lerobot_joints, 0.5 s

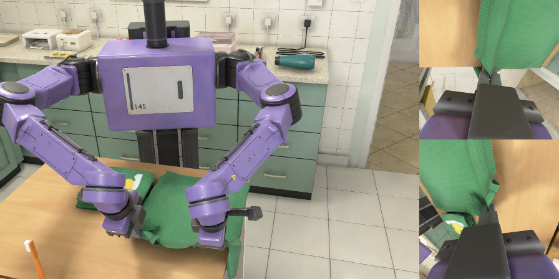R joints 99 20 68 75 -22 -99 5, 495 -56 864, -38 16 -91, 87 -28 -41, 3. L joints 93 18 74 61 -27 -125 -19, 539 137 856, -39 13 -91, -89 22 41, 7. Torso joints 689. Base. Camera 1202 82 1504, -87 5 -49, 7 100 -2
{"right_j1.pos": 99.4, "right_j2.pos": 20.5, "right_j3.pos": 67.5, "right_j4.pos": 75.3, "right_j5.pos": -22.4, "right_j6.pos": -98.7, "right_j7.pos": 4.5, "right_grip.pos": 3, "left_j1.pos": 92.7, "left_j2.pos": 17.6, "left_j3.pos": 74.0, "left_j4.pos": 60.6, "left_j5.pos": -26.7, "left_j6.pos": -125.1, "left_j7.pos": -18.7, "left_grip.pos": 7, "t1.pos": 689.0, "forward.pos": 0.0, "left.pos": 0.0, "turn_left.pos": 0.0}

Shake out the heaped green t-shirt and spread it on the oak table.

{"right_j1.pos": 92.6, "right_j2.pos": 17.1, "right_j3.pos": 67.8, "right_j4.pos": 63.2, "right_j5.pos": -22.0, "right_j6.pos": -103.9, "right_j7.pos": -0.6, "right_grip.pos": 0, "left_j1.pos": 86.6, "left_j2.pos": 5.5, "left_j3.pos": 74.0, "left_j4.pos": 39.7, "left_j5.pos": -26.0, "left_j6.pos": -128.7, "left_j7.pos": -27.7, "left_grip.pos": 0, "t1.pos": 693.0, "forward.pos": -0.1, "left.pos": 0.0, "turn_left.pos": 0.0}
